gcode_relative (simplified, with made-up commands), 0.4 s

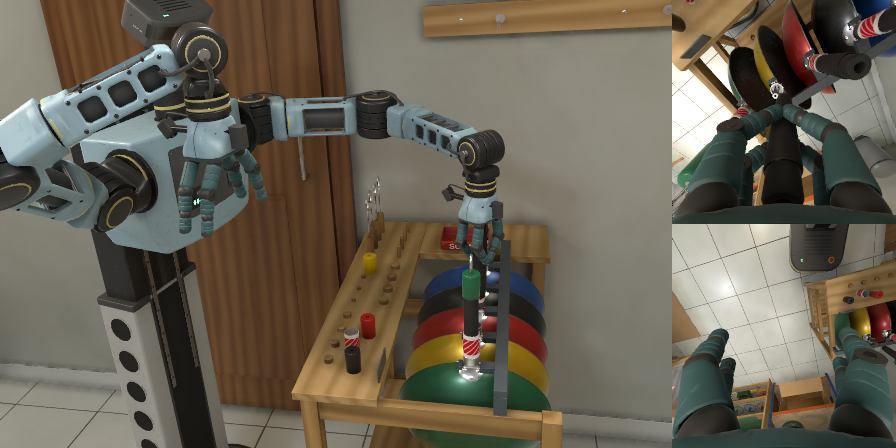R 369 -272 493, 0 0 -100, 0 100 0, 112, tips 19 -66 131, 19 66 131, -19 66 131, -19 -66 131. L 597 217 218, 0 0 -100, 36 93 0, 0, tips 19 5 130, 19 -7 130, -19 -6 131, -19 5 131. Base. Camera 946 -973 847, -45 80 -40, 88 46 -8

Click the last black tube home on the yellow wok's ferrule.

T1 G91 G1 X-0.1 Y-0.3 Z0.0
T2 G91 G1 X-2.4 Y-9.0 Z-13.1
